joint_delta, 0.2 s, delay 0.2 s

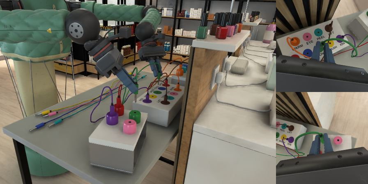R joints 87 41 -84 71 93 -53 -11, 1072 -273 208, 51 40 -76, 62 -78 0, 12. L joints 92 31 -97 92 61 -53 48, 963 23 157, 59 -26 -76, -41 -91 -1, 12. Torso joints 618. Camera 1424 -696 425, -57 72 -39, 77 63 4

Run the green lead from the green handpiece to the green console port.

R491499491499498515498488 L489498491497487510507488 T498
